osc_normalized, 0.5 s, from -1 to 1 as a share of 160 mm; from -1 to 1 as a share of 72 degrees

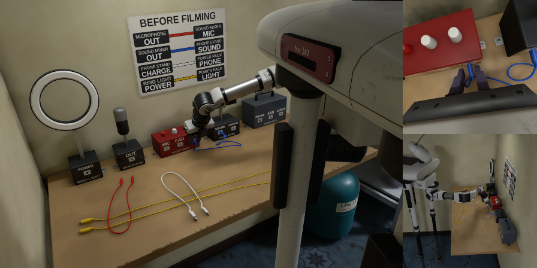R 726 319 51, 46 20 -87, 38 -92 0, 25. Base. Camera -315 352 583, 90 -5 -44, -9 -99 -7

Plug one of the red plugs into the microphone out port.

[-0.182, 0.000, 0.270, -0.006, -0.004, -0.007, 0.55, 0.000, 0.000, 0.000]
